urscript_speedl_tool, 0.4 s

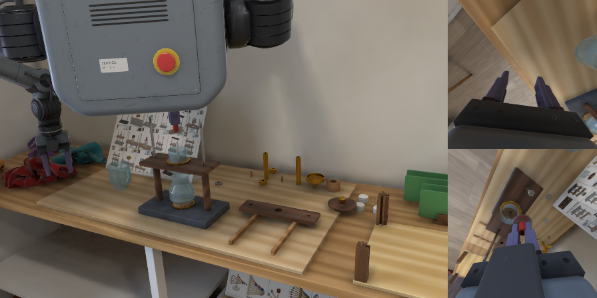R -168 313 1202, 0 100 0, -26 0 96, 15. L -562 467 1250, 0 100 0, 96 0 27, 56. Base. Camera 611, -2 33 95, 100 7 0

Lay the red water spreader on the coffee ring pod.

speedl(in_tool([0.012, -0.019, -0.014, 0.00, 0.00, 0.00]), a=5) # right
rq_move(254) # right
speedl(in_tool([0.000, 0.000, 0.000, 0.00, 0.00, 0.00]), a=5) # left
rq_move(104) # left
set_base([0.000, 0.000, 0.000])
